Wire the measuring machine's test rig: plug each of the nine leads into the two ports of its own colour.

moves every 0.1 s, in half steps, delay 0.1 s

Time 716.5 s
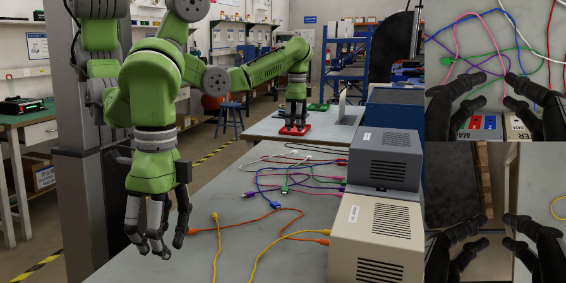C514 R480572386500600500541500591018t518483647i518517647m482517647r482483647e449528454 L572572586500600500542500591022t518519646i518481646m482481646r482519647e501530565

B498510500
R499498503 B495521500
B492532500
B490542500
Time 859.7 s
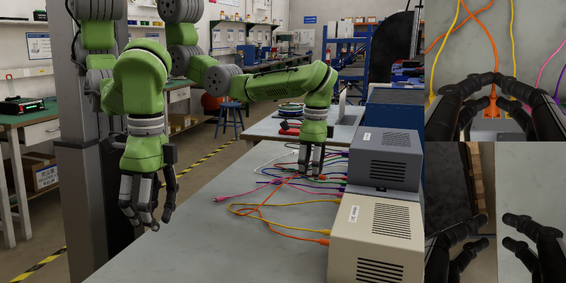C514 R473572408500600500541500591018t518483647i518517647m482517647r482483647e442525477 L567588504497600501541500591000t518503646i518493646m482487645r482508645e509529554

L514572491
L514572491
L517556490
L519538489
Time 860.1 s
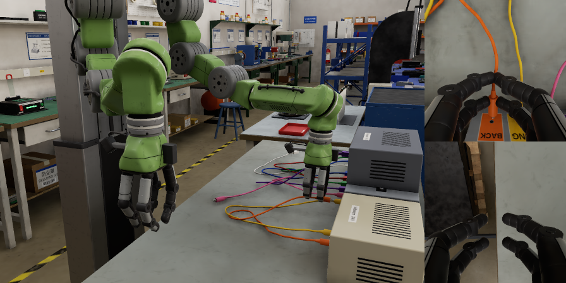C514 R473572408500600500541500591018t518483647i518517647m482517647r482483647e442525477 L570603503497600501541500591000t518503646i518493646m482487645r482508645e513529551

L512518492
hold
hold
hold
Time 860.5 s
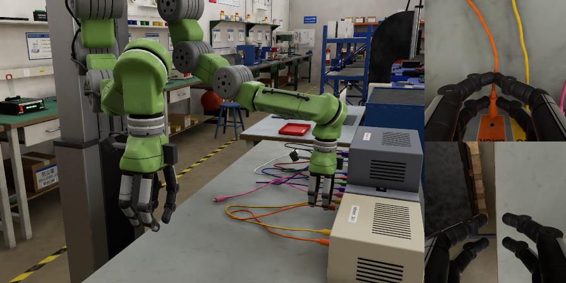C514 R473572408500600500541500591018t518483647i518517647m482517647r482483647e442525477 L573607501497600501542500591000t518503646i518493646m482487645r482508645e516529549

hold
L499500503
hold
L501500502
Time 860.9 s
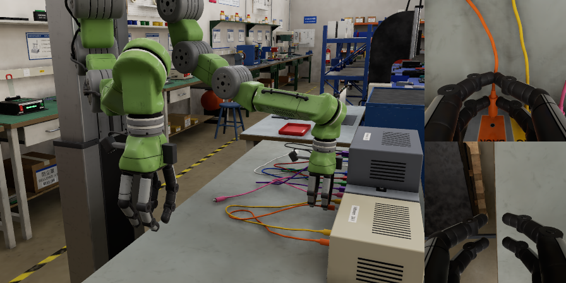C514 R473572408500600500541500591018t518483647i518517647m482517647r482483647e442525477 L572607501498600501542500591000t518503646i518493646m482487645r482508645e516529549

hold
hold
hold
L506498499
L513496494
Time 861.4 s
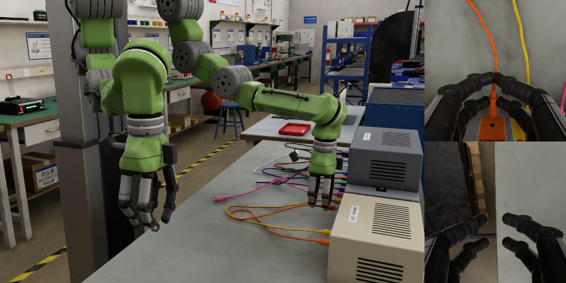C514 R473572408500600500541500591018t518483647i518517647m482517647r482483647e442525477 L573607501498600501542500591000t518503646i518493646m482487645r482508645e516529549

L514496493
L514498496
L512498497
L512496497
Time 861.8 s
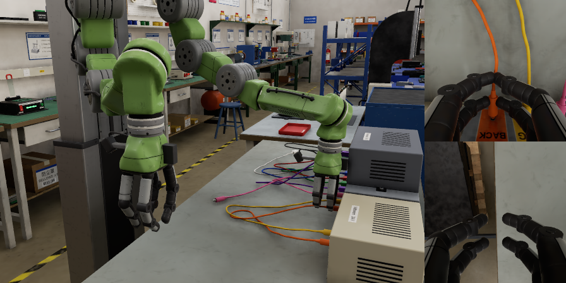C514 R473572408500600500541500591018t518483647i518517647m482517647r482483647e442525477 L576607500497600501542500591000t518503646i518493646m482487645r482508645e519527547

hold
L506496499
hold
hold
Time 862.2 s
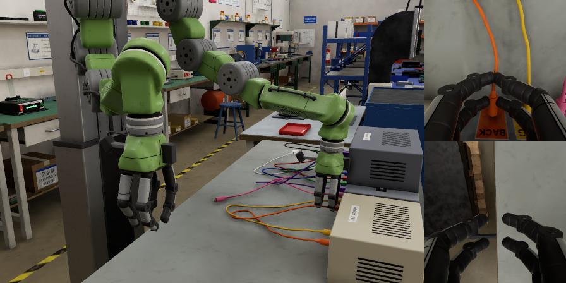C514 R473572408500600500541500591018t518483647i518517647m482517647r482483647e442525477 L577607499497600501542500591000t518503646i518493646m482487645r482508645e520526546

hold
L507496497
L511496495
L516496492
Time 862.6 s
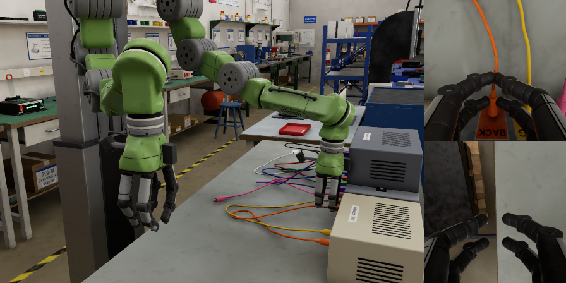C514 R473572408500600500541500591018t518483647i518517647m482517647r482483647e442525477 L577607499497600501542500591000t518503646i518493646m482487645r482508645e520526546

L520496491
L518494492
hold
hold
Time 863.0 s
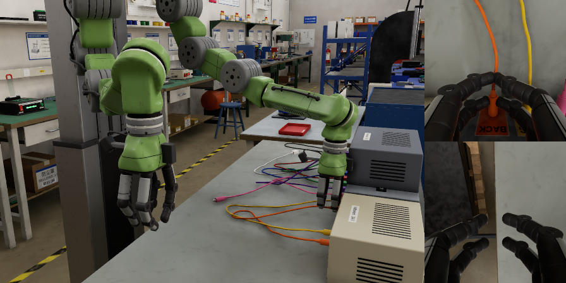C514 R473572408500600500541500591018t518483647i518517647m482517647r482483647e442525477 L578607498497600502542500591000t518503646i518493646m482487645r482508645e523525544

hold
L504496498
L495496503
hold
L495498503
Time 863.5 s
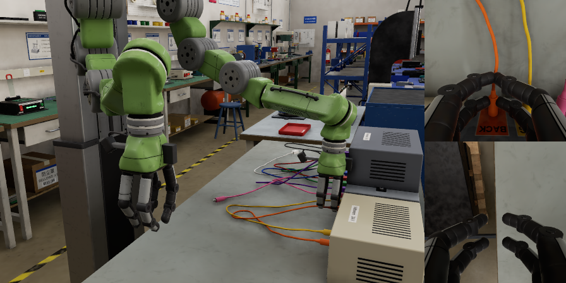C514 R474572408500600500541500591018t518483647i518517647m482517647r482483647e442525477 L578607498498600501542500591000t518503646i518493646m482487645r482508645e521526545

hold
hold
hold
R520498515500510500500t500497500i500502500m500502500r500497500 L498498501t501471480i500540470m500540473
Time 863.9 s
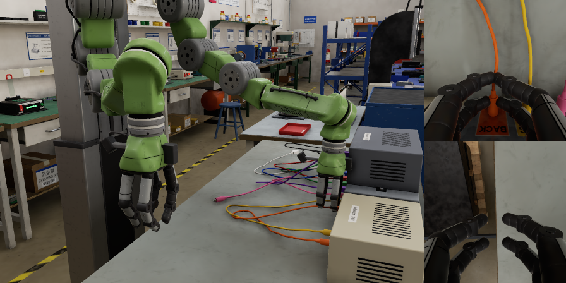C514 R473572408500600500541500591018t518483647i518517647m482517647r482483647e442525477 L578607498498600501542500591000t518503646i518493646m482487645r482508645e521526546

R547500529500522500500t500496500i500503500m500503500r500496500e511504504 Lt500481487i500530480m500532482r500470482
R568500541500530500500t500497500 Lt500500496i500508494m500512495r500492495
R580500549500536500500i500502500m500502500e517502503 Lt500514500i500491500m500497500r500508501
R588498552499540498500e521498501 L499498503t501516501i500487501m500494501r500510501
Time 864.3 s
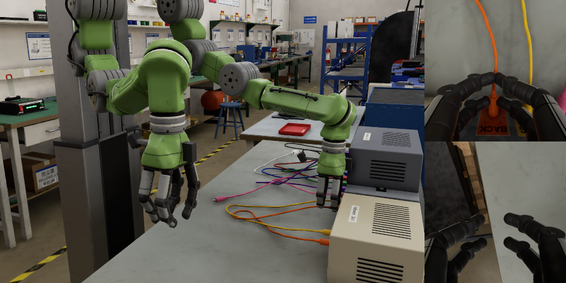C514 R484572414499600500556501583024t518480647i518520647m482519647r482480647e443526478 L578607498498600501542500591000t518505645i518494645m482487646r482510645e521527546

R588500552499540498500e524498500 L497496504i500484503m500493501r500510501
R584500553501540497500e527496496 L494476505t500506501i500492502r500507501e502498499
R582500557502540499500 L492454506t500501501m500498501r500502501
R572500565501540497500 L492428506i500501500m500501500r500499500
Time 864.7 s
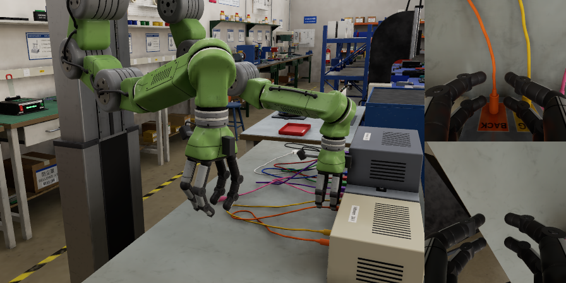C514 R502572425499600499577501564025t518480647i518520647m482520647r482479647e448525479 L577604499498600501542500591023t519519646i518480647m482480647r482520646e520527546

R564498576501540497500e517504512 L494408505t500499500m500501500
R555500585501540497500e512508516 L496394506e500482500
R551500586499538498500 L495394513
R550502587502538499500e512502516 L495414542
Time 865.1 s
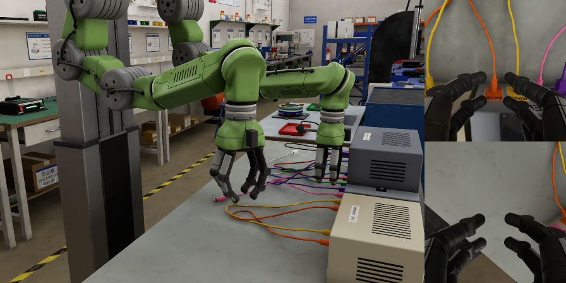C514 R515572440500600499592501539025t518480647i518520647m482520647r482479647e451525481 L576585499498600500542500591021t519518647i518481647m482481647r482519647e517524548

R549500590502540499500 L493436576
R545500592502540499500 L490468602
R538500595501540497500e510502517 L488488612
R527500596501540497500e505506520 L485498615
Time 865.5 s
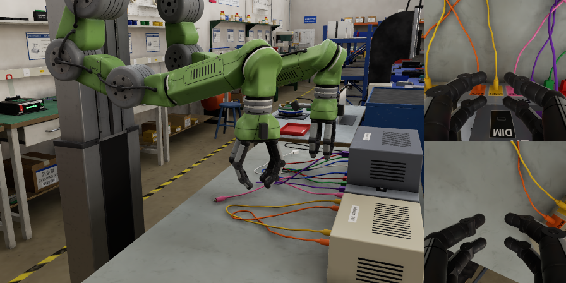C514 R525573458499600500599501512025t518480647i518520647m482520647r482479647e454524485 L575574515498600500542501591021t518518646i518481647m482481647r482519646e513523556

R517500598502540499500e500506520 L485498615500500500500
R511500599502540499500e500502520 L487496614
R507502600502540499500 L487500614
R500500599502540499500e496504520 L487498614
